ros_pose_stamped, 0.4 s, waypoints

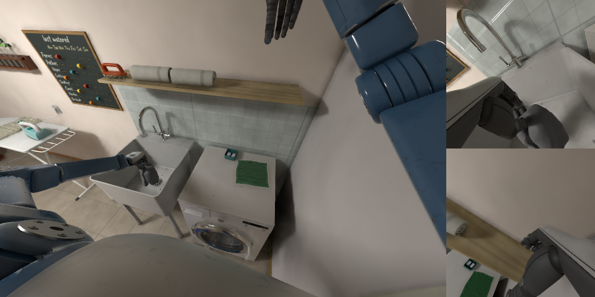R 828 102 816, 0 0 -100, 100 0 0, 136, tips 21 -15 175, 30 148 177, 6 149 178, -18 150 173, -40 147 146. L 636 834 24, 15 7 -99, -90 -41 -16, 6, tips 19 -52 176, 29 -79 179, 6 -80 179, -18 -75 173, -39 -78 155. Camera 139 36 869, 70 25 -67, 34 -94 0
right_pose: {position: {x: 0.8282, y: 0.1021, z: 0.8161}, orientation: {x: 0.707, y: 0.707, z: -0.002, w: 0.000}}
right_gripper: {position: 0.1363}
right_thumb: {thumb_x: 0.0212, thumb_y: -0.0155, thumb_z: 0.1753}
right_index: {index_x: 0.0299, index_y: 0.1485, index_z: 0.1770}
right_middle: {middle_x: 0.0056, middle_y: 0.1492, middle_z: 0.1779}
right_ring: {ring_x: -0.0178, ring_y: 0.1497, ring_z: 0.1727}
right_little: {little_x: -0.0399, little_y: 0.1470, little_z: 0.1459}
left_pose: {position: {x: 0.6365, y: 0.8336, z: 0.0235}, orientation: {x: -0.840, y: 0.537, z: -0.044, w: 0.069}}
left_gripper: {position: 0.0061}
left_thumb: {thumb_x: 0.0188, thumb_y: -0.0523, thumb_z: 0.1764}
left_index: {index_x: 0.0294, index_y: -0.0794, index_z: 0.1788}
left_middle: {middle_x: 0.0057, middle_y: -0.0800, middle_z: 0.1787}
left_ring: {ring_x: -0.0179, ring_y: -0.0746, ring_z: 0.1725}
left_little: {little_x: -0.0395, little_y: -0.0775, little_z: 0.1550}

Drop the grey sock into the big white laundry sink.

right_pose: {position: {x: 0.8281, y: 0.1019, z: 0.8162}, orientation: {x: 0.707, y: 0.707, z: -0.001, w: 0.000}}
left_pose: {position: {x: 0.6372, y: 0.8326, z: 0.0241}, orientation: {x: -0.840, y: 0.536, z: -0.043, w: 0.071}}
left_gripper: {position: 0.0251}
left_thumb: {thumb_x: 0.0213, thumb_y: -0.0438, thumb_z: 0.1763}
left_index: {index_x: 0.0297, index_y: -0.0898, index_z: 0.1775}
left_middle: {middle_x: 0.0058, middle_y: -0.0885, middle_z: 0.1778}
left_ring: {ring_x: -0.0179, ring_y: -0.0886, ring_z: 0.1725}
left_little: {little_x: -0.0395, little_y: -0.0921, little_z: 0.1551}
